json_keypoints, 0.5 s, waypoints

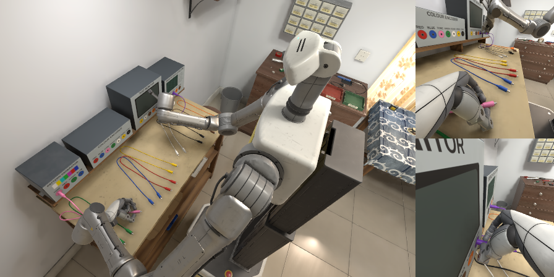R 691 -206 879, 50 7 -86, -2 -100 -9, 0, tips 18 42 122, 19 63 124, 7 48 68, -11 47 60. L 452 303 755, -50 -37 -78, -61 79 2, 7, tips 17 -34 122, 18 -67 124, 7 -47 80, -11 -44 71. Base. Camera 97 532 1744, 22 -61 -76, -87 -48 13
{"right": {"points": [630.5, -213.7, 982.4, 691.0, -195.9, 879.8, 690.5, -215.8, 878.0], "thumb": [18.3, 42.4, 122.4], "index": [18.7, 63.0, 123.7], "middle": [7.3, 48.2, 68.0], "ring": [-10.7, 47.0, 59.8]}, "left": {"points": [512.7, 348.3, 848.0, 444.0, 313.8, 754.9, 460.3, 292.8, 754.4], "thumb": [17.0, -34.4, 122.5], "index": [18.3, -67.0, 123.5], "middle": [6.7, -47.3, 79.8], "ring": [-11.1, -43.7, 71.3]}, "base": [0.0, 0.0, 0.000]}

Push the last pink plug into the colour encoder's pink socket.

{"right": {"points": [631.2, -215.4, 984.2, 691.9, -197.7, 881.8, 691.5, -217.6, 880.0], "thumb": [18.3, 41.4, 122.5], "index": [18.7, 64.1, 123.7], "middle": [7.3, 47.4, 68.8], "ring": [-10.7, 46.6, 60.2]}, "left": {"points": [511.9, 345.6, 846.0, 445.3, 308.5, 752.8, 457.5, 292.7, 752.5], "thumb": [18.0, -42.4, 122.0], "index": [19.1, -59.4, 123.3], "middle": [6.6, -47.7, 79.7], "ring": [-11.0, -43.7, 71.4]}, "base": [-0.2, 0.1, 0.000]}
